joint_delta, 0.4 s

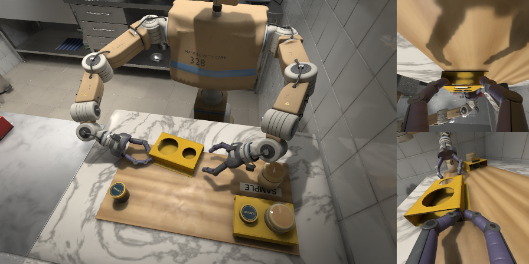R joints 80 37 -92 55 -31 59 154, 536 -167 25, 9 94 -33, 95 -18 -25, 0, tips 0 -8 145, 0 7 146. L joints 98 9 -106 39 -55 57 -49, 522 52 49, -12 -73 -67, 99 -14 -2, 63, tips 0 41 147, 0 -39 147. Torso joints 444. Base. Camera 883 75 662, -61 -11 -78, -17 98 0

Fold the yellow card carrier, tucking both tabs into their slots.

R503503499504496499500541t500476500i500527500 L511572684714365161712535t500517500i500481500 B500500500
